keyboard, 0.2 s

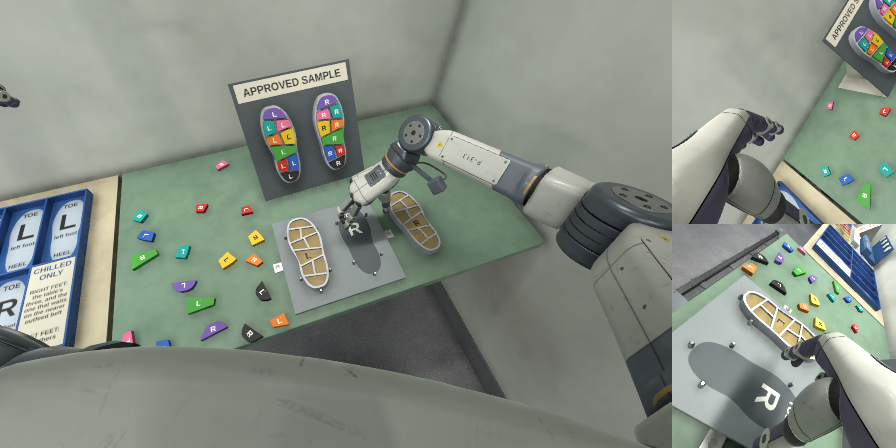R 72 583 397, -1 100 -1, -94 -1 -35, 91, tips 15 -5 125, 24 102 126, 6 101 125, -10 40 66, -21 39 59. L -483 261 322, 0 100 0, -17 0 -99, 96, tips 15 12 123, 21 -106 124, 4 -106 125, -13 -107 122, -28 -104 102. Base. Head 10 57. Camera 666, 0 84 54, 100 0 0

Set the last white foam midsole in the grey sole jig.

R> d55 w16 q2 z2
